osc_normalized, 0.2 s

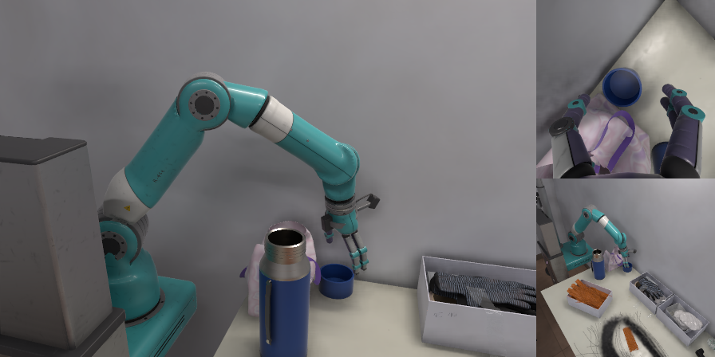R 270 -400 104, 27 -8 -96, -71 -69 -14, 92, tips 0 -54 122, 10 52 123, -10 53 124. Camera -531 -458 566, 90 26 -35, 27 -96 0

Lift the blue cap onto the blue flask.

[0.015, 0.018, -0.045, 0.000, 0.000, 0.000, -0.74, 0.000, 0.000, 0.000, 0.000, 0.000, 0.000, 0.000, 0.000, 0.000]
